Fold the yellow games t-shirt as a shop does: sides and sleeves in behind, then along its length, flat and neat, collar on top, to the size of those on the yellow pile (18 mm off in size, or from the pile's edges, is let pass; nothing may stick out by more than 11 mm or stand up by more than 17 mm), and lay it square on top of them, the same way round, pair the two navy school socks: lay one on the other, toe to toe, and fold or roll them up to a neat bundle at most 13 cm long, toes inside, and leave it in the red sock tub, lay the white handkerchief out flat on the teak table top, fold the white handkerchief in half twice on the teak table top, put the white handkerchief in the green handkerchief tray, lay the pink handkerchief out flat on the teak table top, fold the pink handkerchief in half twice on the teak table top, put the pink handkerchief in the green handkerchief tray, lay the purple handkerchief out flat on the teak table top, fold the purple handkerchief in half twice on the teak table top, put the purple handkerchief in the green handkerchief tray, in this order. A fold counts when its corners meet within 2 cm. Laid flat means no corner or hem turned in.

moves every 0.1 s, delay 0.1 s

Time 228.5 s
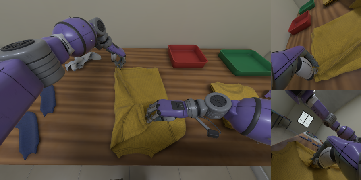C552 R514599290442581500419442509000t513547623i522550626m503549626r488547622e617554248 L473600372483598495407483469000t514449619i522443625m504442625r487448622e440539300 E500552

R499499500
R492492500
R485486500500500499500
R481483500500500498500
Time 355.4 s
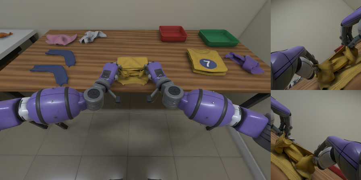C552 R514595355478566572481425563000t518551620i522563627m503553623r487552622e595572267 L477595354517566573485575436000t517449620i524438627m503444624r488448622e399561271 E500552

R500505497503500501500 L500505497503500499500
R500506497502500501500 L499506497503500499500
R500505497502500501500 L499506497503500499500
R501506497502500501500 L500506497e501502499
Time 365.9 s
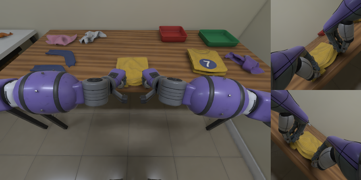C552 R511598334491594534475465590000t515540625i521552626m504551625r487551622e595559277 L484598334508594534477535409000t515460624i521447625m504447625r487449622e401548280 E500552

R500512496503500501500t504534482i498480490m501490495 L499514496503500499500t503473487i499516493m500508496e500508497
R500510497503500501500t503527488i498483493m501492497e501505496 L500512497503500499500t504468483i498519491m500509495
R501508498503500501500t503516493i499488495m500496498 L500508498503500499500t503479490i497513494m500506497
R501505500t501506497i498494497m499498499 L500505499502500500500t502493498i496505498m501503499
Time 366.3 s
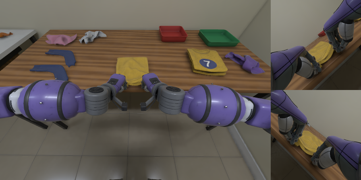C552 R511602333489592538476460588000t515547623i524551626m505550625r487551622e596562274 L484603333510592538478539411000t514449621i523452624m503450624r487449622e401552278 E500552

R500504501t500498500i497499499m499500500 L499504501t501503501i499500500m501501500
R500501503 L500502504t501506501i500499501m501500500
R500500504 L500501505
R500500505t500501499i500497500 L500500505t500505500i500501500m500501500
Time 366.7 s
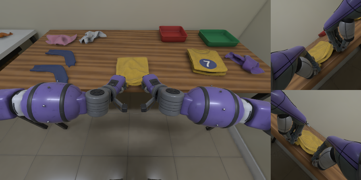C552 R511603334489591539476459588000t514543623i522552625m504550625r487551622e596563274 L484605334509592539478540411000t514451621i523449626m504449625r487449622e401553278 E500552

R500500505 L500500504i500500501m499500500
R500500505 L500499505m499499501
R500500505t501509497i499493497m500498499r500496500 L500499505
R500499506t504525488i498484492m501493496 L500500506r500502500
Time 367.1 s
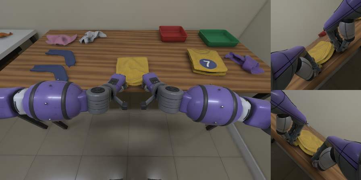C552 R511603336489591539476459588000t514543623i522551626m504550625r487551622e595562274 L484604336509592539478540411000t513453621i523450626m503450625r487449622e401553278 E500552

R499499506t506539476i497476486m501489493 L500500506t502487495i499508496m501503498r500504500
R499500506t508538476i499475486m501488493 L500500506t505473485i498517490m501508495
R500500507i502473486 L500499506t507465478i497521487m502511493
R501499507t507537476i498473485m498486492 L500499507
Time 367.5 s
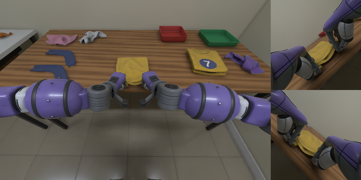C552 R511603339489591539476459588000t514547622i521552626m507551625r487547622e595562275 L484604338509592539478540411000t512450620i520454624m502449625r487453622e402553279 E500552

R500499507 L500500507
R500499508t507535477 L500500507t509470480i500519489
R500499508 L500499507t509470480i499520488
Ri497477487 L500499505
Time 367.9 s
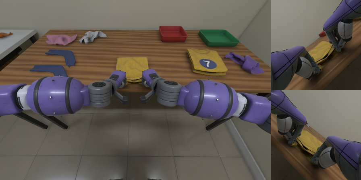C552 R511603342489591539476459588000t513551621i521548624m503551625r487547622e594562276 L484604341509592539478540411000t512447619i520454623m501449625r487453622e403553279 E500552

R500500501
Li498519489
hold
Lt508473481
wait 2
R500501500
hold
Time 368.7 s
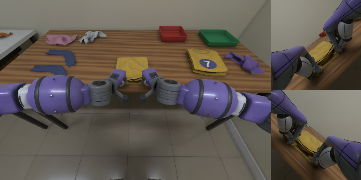C552 R511603343489591539476459588000t513551621i521548624m502551625r487547622e594562276 L484604342509592539478540411000t512444618i521454623m502450624r487453622e403552280 E500552

hold
Lt508474482
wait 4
Lm503511494
hold
hold
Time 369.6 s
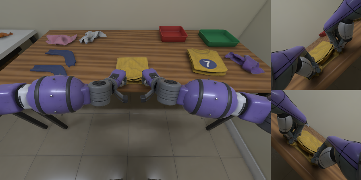C552 R511603343489591539476459588000t513551621i521548624m502551625r487547622e594562276 L484604342509592539478540411000t514443618i521454623m504449625r487453622e403552280 E500552

Lm500513493
hold
Li497518490
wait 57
R500500503 L500500504
R500500506 L500500507
R500500506 L500500507
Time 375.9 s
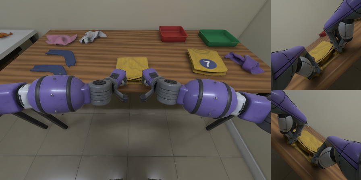C552 R511603343489591539476459588000t513551621i521548624m502551625r487547622e594562276 L484604343509592539478540411000t515442618i522455623m505449625r487453622e403552280 E500552

R500500504 L500500506
R500499502 L500500504e501497502
Le501497502
R500499498e501497501 L499498499
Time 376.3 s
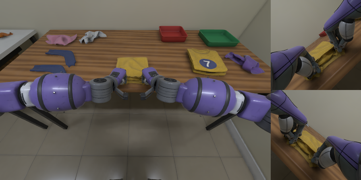C552 R511603345489591539476459588000t513551621i521548624m502551625r487547622e593562277 L484604345509592539478540411000t515442618i522455623m505449625r487453622e404552281 E500552

R500498495e502497501 L499497495
R500496493e502498500 L500496493
R500495493 L500495493
R500492496498500499500 L500493495498500500500
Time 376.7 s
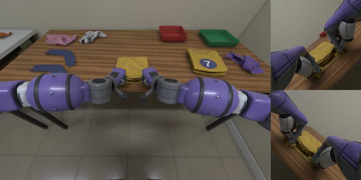C552 R511601343489591539476459588000t513551621i521548624m502551625r487547622e594560277 L484602343509592539478540411000t515442618i522455623m505449625r487453622e403551280 E500552

R500491499496500499500 L501491497496500501500
R499488500495500499500 L501489499495500501500
R500486500495500498500i497478487 L501486499495500501500t506476483i497518490
R500485500494500498500t506522487i498486492m502491495r500504500 L500485498495500501500t504486491i498511494m500507495r500496500
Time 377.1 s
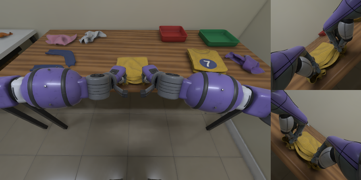C552 R511597342490593534475464590000t513551621i521548624m502551625r487547622e594558278 L484598342509594534478535409000t515442618i522455623m505449625r487453622e402548281 E500552

R500486499494500499500t504505498i499496498m502496498 L500485499495500501500t502503501i499502499m499502498r500494500
R499488500495500499500t503486503i500510501m502507500r500511500 L500488500495500502500t501522506i500487502m499491500r500490500e502485505
R499490501495500498500t502490503i500505501m501503500r500504500 L500491500495500502500t501519507i500491503m500496501r500494500
R500494501494500498500t501485503i501508501m500508501r500508500 L500494500494499501500t501524507i500488502m500491501r500491500
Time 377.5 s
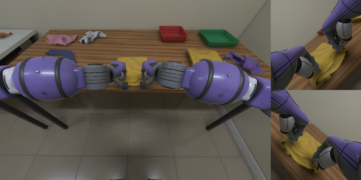C552 R511592342493596527475472593000t513548621i522553625m504554625r487554622e593553281 L484593341506596527477528407000t514444617i522451623m504447624r487446622e403543283 E500552

R500498501494500498500t501491502i500503501m500503501r500503500 L499498501494500501500t500522507i501490504m500494502r500497500
R501500502494501498500t501490501i499508500m500508500r500508500 L499499502494500502500t500527506i502484504m500489502r500492500
R501500503494501499500t501498500i499501499m500501499r500502500 L498499503494500502500t499522506i502489505m500494502r500499500
R500499504494500499500t500494500i499506499m500506499r500506500 L498499504494500501500t499528506i503484505m500489502r500495500
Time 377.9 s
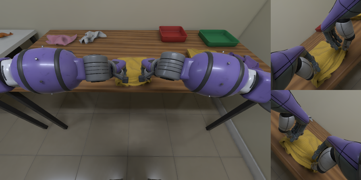C552 R511591342495598518475481595012t515533624i521560626m504561626r487561622e592550284 L483592341504598519477519405000t514446616i522451623m503446623r487438622e404540284 E500552

R501499505494500498500t500499500i500502500m500501500r500501500 L498500505494500501500t499523506i502487505m500493502r500501500
R501500506494500498500t500493500i500507500m500507500r500507500 L497500506494500501500t498528506i503483504m500487503r500495500
R502500507494500499500t500497500i500502500m500502500r500502500e496492506 L496500507494500501500t500507501i500496500m500498501r500499500
R502501508494500499500t500493500i500507500m500507500r500507500 L496500508494500502500t501507501i499491500m500494500r500494500
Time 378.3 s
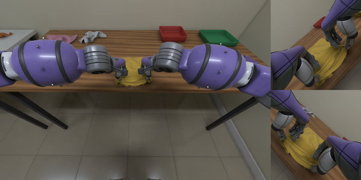C552 R512591344498600509474490596021t515529624i521565625m504565625r487566622e590548286 L482592343503599510477510403020t512471622i525436628m503436626r487435622e405538286 E500552

R502501508494500498500t500498500i500502500m500502500r500502500 L495500508494500502500t501501501i498498499m500499500r500499500
R502501509494500498500t500493500i500507500m500507500r500507500 L495499509494500502500t501506501i498494499m500493500r500494500e505492504
R503500510495500498500t500498500i500502500m500502500r500502500 L494500510494500501500t501502501i499500499m501498500r500498500e505492504
R503501511495500499500t500493500i500507500m500507500r500506500 L494500511494500501500t501507501i499494499m501493500r500493500
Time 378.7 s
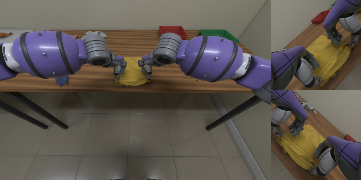C552 R513591347500600500474500597033t515523624i521571625m504571625r487572622e587546288 L480592347500600501476501403030t513476623i522430627m503431626r487431622e407535287 E500552

R503502510494500499500t500498500i500502500m500502500r500502500 L494501511494500501500t501502501i499498499m500498500r500498500
R503502511494500498500t500493500i500507500m500507500r500507500 L494501512494500502500t501506501i499493499m500493500r500493500
R503502511495500498500 L494501511495500502500t501506500i499493499m500493499r500493500
R502501507497500499500 L496500507t501506500
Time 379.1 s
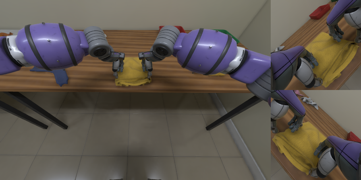C552 R514592351502600492474508596044t515518624i521577625m504577625r487577622e584544290 L477593351498600492476491403041t515481624i521425626m504425626r487425622e409533289 E500552

L498499503m500497500
R500500500
hold
Rt501498500i500502500m500502500r500502500 L500501500t500502500i500498500m500498500r500498500
R501503497t501497500i500503500r500503500 L500503498r500497500
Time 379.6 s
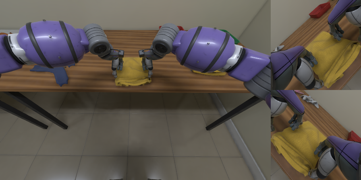C552 R514592352503599490474510596049t514515624i521579625m504579625r487580622e582544291 L476592352497599490477490403050t515486624i521421625m504421625r487420622e410533290 E500552

R501506495501501500500t500498500i500502500r500502500 L501505495501499499500t500502500m500498500
R501507494t500495500i500504500m500504500r500504500 L501507494t500504500i500496500m500496500r500496500
R501506495501501501500t500497500i500502500m500502500r500502500 L500507494501499500500t500503500i500498500m500498500r500498500
R501507495t500494500i500506500m500506500r500506500 L500507494501499500500t500506500i500494500m500494500r500495500
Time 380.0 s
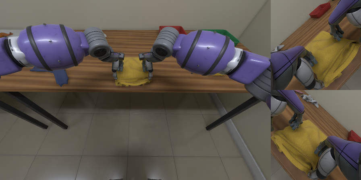C552 R515594351503600491475509596055t515512624i521582625m504582625r487583622e583545290 L477594351498600491477491403055t515488624i521418625m504418625r487417622e409534289 E500552

R501507495501501500500t500498500i500502500m500502500r500502500 L500506495t500502500i500498500m500498500r500498500
R500506495502501500500t500494500i500506500m501507500r500506500 L500506496501499500500t500506500i500494500m500494500r500494500
R500506495t500498500i500502500m501502500r500502500 L500507495t500502500i500498500m500498500r500498500
R501507495501500501500t500493500i500507500m500507500r500507500 L500507495501499499500t500507500i500493500m500493500r500494500
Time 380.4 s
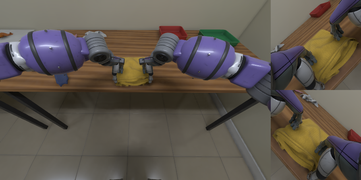C552 R515597349502600493476507597065t515507624i521587625m504587625r487587622e585547289 L477597349498600493479493403065t515493624i521413625m504413625r487413622e408536288 E500552

R501507496501501501500t500497500i500502500m500502500r500502500 L500506496t500502500i500499500m500499500r500499500
R501507496501501500500t500493500i500506500m500506500r501506500 L500506496501499500500t500507500i500494500m500494500r500494500
R500506497t500497500i500502500m500502500r501502499 L499506497t500502500i500498500m500498500r500498500
R500506498501500500500t500495500i500505500m500505500r500505499 L499506497501500500500t500505500i500495500m500495500r500494500e497500498
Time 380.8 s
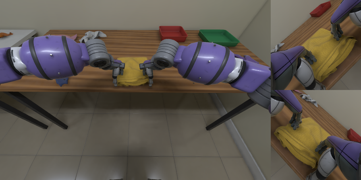C552 R515600347501600495477506597076t515501624i521592626m504592625r487593622e586549288 L477600347499600494480494402075t515498624i521408625m504408626r487408622e407538287 E500552

R500506498r500503500 L500506498t500502500i500498500m500498500r500497500e498500499
R501506498501500500500t500497500i500503500m500504500r500504500e503500498 L500506498501500500500t500504500i500496500m500496500r500496500e499502499
R501505498501500501500 L500505499501500500500
Rr500501500 L500503499
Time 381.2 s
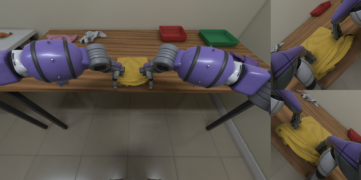C552 R515602346501600496477504597086t515496624i521597626m504597625r488598622e587550287 L477602346499600496480495402085t515503624i521403625m504404626r487403622e407538287 E500552

R500502500500500500500
L500501500
Lm500499500
hold
hold
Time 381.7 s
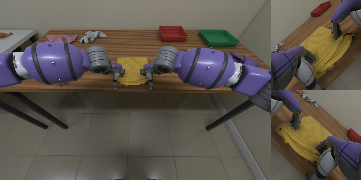C552 R515603346501600497477503597088t515495624i521598626m504598625r488599622e587550287 L476603346499600496480496402088t515505624i521402625m504402625r487402622e407539287 E500552

Ri500501500 L500501501
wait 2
Ri499500499
hold
Rm500501500 Lm501500499
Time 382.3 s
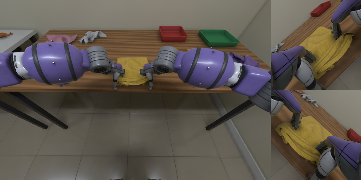C552 R515603346501600497477503597088t515495624i521598625m504598625r488599622e587550287 L476603346499600496480496402088t515505624i521402625m504402625r487402622e407539287 E500552

hold
R500501500 L500501500
R500503500i501500501 L500502500m500499500
L500503500
R500503500 L500503500
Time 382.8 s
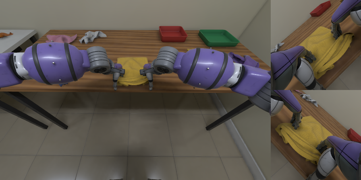C552 R515604346501600497477503597088t515495624i521599625m504598625r488599622e587550287 L476603346499600496480496402088t515505624i521402625m504401624r487402622e407539287 E500552

Lm500500501
hold
hold
Li500500499
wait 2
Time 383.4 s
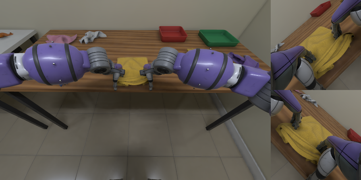C552 R515604346500600497477503597088t515495624i521598626m504598625r488599622e587550287 L477604346499600497480497402088t515505624i521402625m504402625r487402622e407539287 E500552

Ri500500499
hold
Li500501501
hold
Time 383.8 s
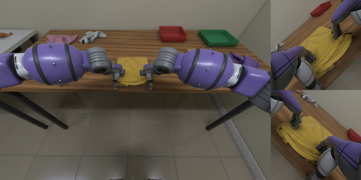C552 R515604346500600497477503597088t515495624i521598625m504598625r488599622e587550287 L476604346499600497480497402088t515505624i521401624m504402625r487402622e407539287 E500552

R500502498500500500500 L500502499501500500500
R500503496502500500500 L500503496502500499500
R500504493504500501500i500500501 L499504493504500499500
R500504492504500501500 L499505492504500499500
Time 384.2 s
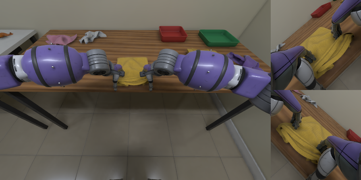C552 R515604345500600500477500597089t515495624i521599625m504599625r488599622e588551286 L477604345500600500480500402089t515505624i521401625m504401625r487401622e406540286 E500552

R501504491505500501500 L499505492505500499500m499500500
R501505491505500501500i500498500 L500505491505500499500m499501500
R501505491505500502500m500498500 L500505490505500499500
R500505491506500502500i500498500 L500505491506500499500m500502501
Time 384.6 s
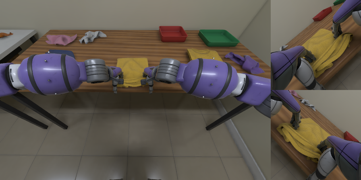C552 R516605342498600508477492597089t515495624i521599625m504600625r488599622e591553283 L476605342502600508480509402090t515505624i521401625m503400625r487401622e403542283 E500552

R500505491506500502500i500498501m500497501 L500505491506501499500m500503501
R500505491506500501500i500498501 L499505491506500498500i500502501
R500505491506500501500 L499506491507500498500m501503500
R500505491507500502500 L500506491507500498500
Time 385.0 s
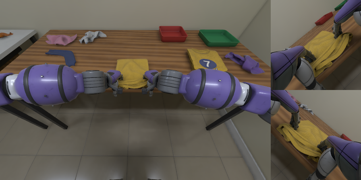C552 R515606339496598518478481596089t515495624i521599626m504599626r488599622e593557280 L476606339504598518480519404089t515505624i521401625m503400626r487401622e400546280 E500552

R500506491509500502500i500498500m500497500 L500507491508500498500m501503500
R501507491511500503500 L500507492510500498500e495512491
R500508492511500503500i500498500e506512487 L500508492512500498500m500503500e496513490
R500508492512500503500e504512487 L499508492512500497500i500502500
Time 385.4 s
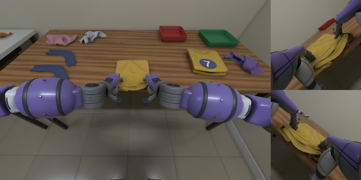C552 R515608336492594532479467592088t515495624i521598625m504598626r488599622e596561275 L477608336507594532481533408089t515505624i521401626m504401625r487401622e398551276 E500552

R500508493512500503500 L500508492512500497500
R500508493512500503500 L500509493512500497500
R500508494512500503500 L500508494512500497500
R500508494512500503500 L500508494512500498500
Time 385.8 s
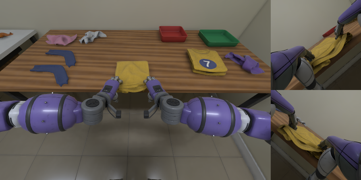C552 R515611334489587549480450584088t515495624i521598625m504598625r488599622e597567269 L477611334511586549483550415088t515505624i521401625m504402625r487401622e397558271 E500552

R500507494512500503500 L500508495512500498500
R500507495512500503500 L501507495512500497500
R499507496511500503500m500499500 L500507496511500497500e503512494
R499507496510500502500 L500507496511500498500i500502500
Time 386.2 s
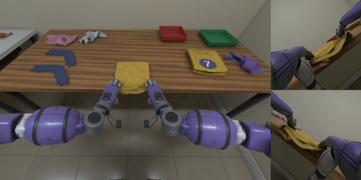C552 R515613333485576563483435574088t515495624i521598625m504598625r488599622e597573263 L477613333514576564485565426088t515505624i521401625m504402625r487401622e397565267 E500552

R499507496510499502500i500499501e497508494 L500506497510500498500
R499506497510499502500 L501506497509500498500
R500505498509500502500 L501506498509500498500
R500505498508500502500i500498500 L501506498509500498500
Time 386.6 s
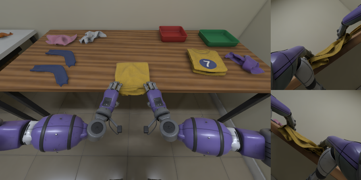C552 R515614332483565574485424564088t515495624i521599626m504599625r488599622e596577260 L477614332516565574487576436088t515505624i521402625m504402625r487401622e399569265 E500552

R500504499506500502500 L500504498506500499500i501503501
R499503499503500501500i500498500m500498499 L500503499503500499500
hold
R500501500500500500500
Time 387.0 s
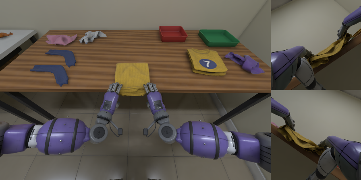C552 R514615331482559578486420558088t515495624i521599625m504598625r488599622e594579259 L477615332517559579488581442088t515505624i522402625m504402625r487401622e401572264 E500552

Rm500498500
Rt500502501m500497501r500495500 L500501500t500496501i499502501m500501500r501504500
R500499501t500511501i500494501m500495501r500493500 L500500500t500488502i499506501m500503500r501506500
R500498501t500504500i500495500r500496500 L500499500t500496500i500505500m500505500r500503500
R500498501t500511501i500493501m500495500r500498500 L500499501i500503499r500502500
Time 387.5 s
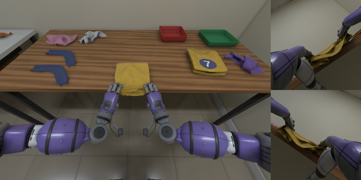C552 R514615332482559578486420558080t515501625i521597626m504597625r488594622e594579259 L477615332517559579488581443080t515498626i521403626m504402625r488405622e401572264 E500552

R500499501t500496499i500499500m500498500r500498500 L501499501t500501499i500503500m500505500r500503500
R499499501t500499499i500499500m500499500r500497500 L501498501t500498500m500502500r500505500
R499498501t501510500i500492501m500496500r500497500 Lt501485500i500510501m500506500r500505500
R500497501t500499500i500499500m500497500 L500498500t500497500i500505500m500505500r500503500
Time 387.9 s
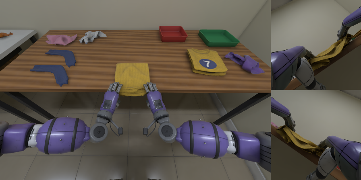C552 R514614332482559578486420558078t515502625i521595626m504595625r488591622e594579259 L478614332517559579488581442077t515497625i521406626m504406625r487409622e401572264 E500552

R500498501t500502499i500496499m500495500r500496500 L500498501t500498500i500504500m500505500r500503500
R500498501t500499499i500498499m500495500 L500499501i500504500m500505500
R499498501i500496500m500495500r500495500 L500499501500500501500t500498500i500505500m500505500r500504500
R499498501t500504500i500494500m500495500 L500498500m500505500
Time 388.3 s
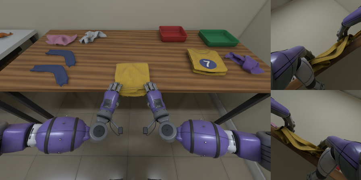C552 R514613332482560578486420558069t515506624i521591625m504590625r488587622e595579259 L478613332517559579488581442067t515493625i521410625m504410625r487412622e401572264 E500552

R499498501t500505500i500494500m500495500r500496500 L500498500i500505500m500505500r500505500
R500498501501500500500i500495500m500495500 L500498501t500498500i500505500m500505500
R500498500t500504500i500494500m500495500r500496500 L501498501t500497500i500505500m500505500r500505500
R500498500t500504500i500494500m500495500 L501498500i500505500m500505500
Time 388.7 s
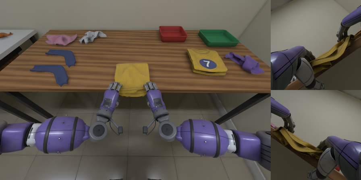C552 R514612333482559579486419557059t515511624i521585625m504585625r488583622e594579259 L478612333516559579488581442061t515490625i521415625m504415625r487417622e400571264 E500552

R500498501t500504500i500495500m500495500r500495500 L501498500t500497500i500505500m500505500r500505500
R500498501t500504500i500495500m500495500 L500498501t500497500i500505500m500505500
R500498500t500504500i500495500m500495500r500495500 L500498501t500497500i500505500m500505500r500505500
R499498500t500504500i500495500m500495500 L500498500t500496500i500505500m500505500
